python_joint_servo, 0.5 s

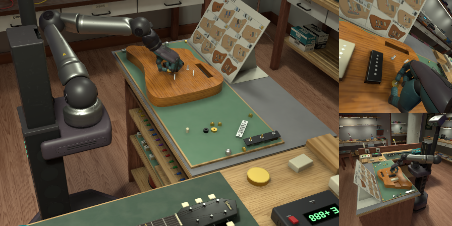R joints -94 67 -107 121 -114 -55 172, 451 111 915, 0 -1 -100, 91 -41 1, 7, tips 18 31 106, 18 62 108, 6 44 66, -10 42 59, -22 40 53. Torso joints 557. Base. Camera -184 -1321 1831, 33 74 -58, 92 -39 2
arm.servo_j([-1.638, 1.165, -1.868, 2.103, -1.988, -0.955, 3.008])
arm.gripper.move(0.007)
arm.move_thumb(0.018, 0.031, 0.106)
arm.move_index(0.018, 0.062, 0.108)
arm.move_middle(0.006, 0.044, 0.066)
arm.move_ring(-0.010, 0.042, 0.059)
arm.move_little(-0.022, 0.040, 0.053)
torso.move(0.557)
base.move(0.000, 0.000, 0.000)

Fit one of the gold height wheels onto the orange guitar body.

arm.servo_j([-1.460, 1.602, -2.100, 2.079, -1.725, -1.396, 3.014])
arm.gripper.move(0.003)
arm.move_thumb(0.018, 0.033, 0.105)
arm.move_index(0.019, 0.059, 0.107)
arm.move_ring(-0.010, 0.042, 0.060)
arm.move_little(-0.021, 0.040, 0.053)
